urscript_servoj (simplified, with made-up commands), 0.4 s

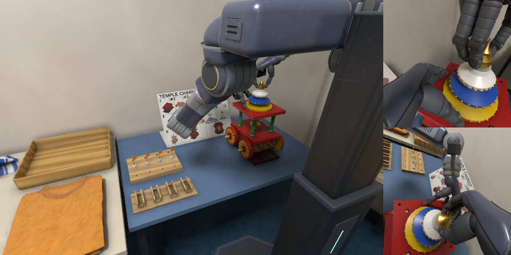R joints 70 93 -85 116 100 -57 -9, 414 -170 319, 0 0 -100, 60 80 -1, 22, tips 15 28 124, 24 66 126, 6 64 125, -10 42 57, -22 41 52. L joints 11 45 -54 77 75 -63 4, 454 -134 225, -43 -48 -76, -67 73 -8, 96, tips 17 10 123, 24 -104 125, 6 -106 126, -10 -40 66, -22 -39 60. Torso joints 657. Base. Camera -343 458 625, 82 -30 -49, -35 -94 -2
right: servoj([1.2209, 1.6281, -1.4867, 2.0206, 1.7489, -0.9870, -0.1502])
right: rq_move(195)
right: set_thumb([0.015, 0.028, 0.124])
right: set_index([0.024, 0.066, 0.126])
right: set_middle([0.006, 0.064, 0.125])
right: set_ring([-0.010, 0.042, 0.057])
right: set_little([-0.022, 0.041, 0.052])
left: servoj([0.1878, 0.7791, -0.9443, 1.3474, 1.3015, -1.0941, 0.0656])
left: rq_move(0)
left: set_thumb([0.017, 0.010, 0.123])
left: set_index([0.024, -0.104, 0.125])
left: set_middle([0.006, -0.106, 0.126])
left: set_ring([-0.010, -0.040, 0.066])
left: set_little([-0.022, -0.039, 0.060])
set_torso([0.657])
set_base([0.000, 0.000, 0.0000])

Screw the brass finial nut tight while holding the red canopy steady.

right: servoj([1.1437, 1.6585, -1.4813, 2.2164, 1.2214, -1.1436, 0.8681])
right: rq_move(235)
right: set_thumb([0.016, 0.045, 0.119])
right: set_index([0.022, 0.058, 0.124])
right: set_middle([0.006, 0.056, 0.122])
right: set_ring([-0.010, 0.044, 0.056])
right: set_little([-0.022, 0.042, 0.051])
left: servoj([0.1825, 0.7762, -0.9492, 1.3310, 1.3019, -1.0973, 0.0563])
left: set_thumb([0.013, 0.009, 0.123])
left: set_index([0.024, -0.105, 0.124])
left: set_middle([0.004, -0.102, 0.127])
left: set_ring([-0.010, -0.040, 0.065])
set_base([0.000, 0.000, 0.0003])
